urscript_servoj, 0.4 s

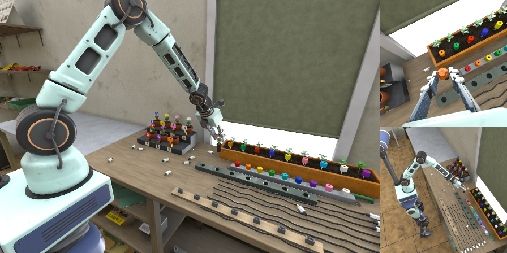R joints 18 34 -6 107 61 10 -67, 622 -218 163, 55 -12 -83, -22 -98 0, 33. Torso joints 442. Base. Camera -149 -494 516, 82 46 -35, 49 -87 -1
servoj([0.3163, 0.5959, -0.1006, 1.8722, 1.0660, 0.1682, -1.1743])
rq_move(195)
set_torso([0.442])
set_base([0.000, 0.000, 0.0000])

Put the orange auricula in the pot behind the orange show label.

servoj([0.0812, 0.5636, -0.1728, 1.9052, 1.0063, 0.1593, -1.0194])
rq_move(198)
set_base([0.000, 0.000, -0.0001])
